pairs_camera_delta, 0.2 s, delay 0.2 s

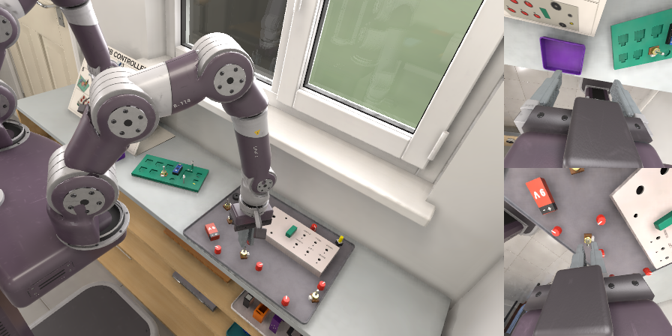R -15 188 874, -13 77 63, 93 -13 35, 14. L -440 -105 1061, -13 77 63, 79 47 -40, 94. Base. Camera 1507, 13 -77 -63

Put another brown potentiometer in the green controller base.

R: position x=-4 y=+12 z=+12 rotation rx=+0.5 ry=+0.0 rz=+0.1 grip=+6 | L: position x=+0 y=+0 z=+0 rotation rx=+0.0 ry=+0.0 rz=-0.1 | base forward=+0 left=+0 turn_left=+0.0
